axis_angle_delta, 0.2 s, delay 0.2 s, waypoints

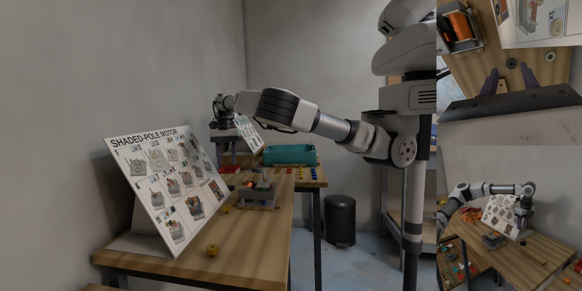R 744 -81 119, -1 15 -99, 100 0 -1, 47. Base. Camera 470 806 304, 32 -94 -13, -95 -31 -7

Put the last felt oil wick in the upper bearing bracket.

position: 10.1 -1.9 -5.0; rotation: 0.78 -0.62 -0.10 0.8
base: 0.0 0.0 0.0
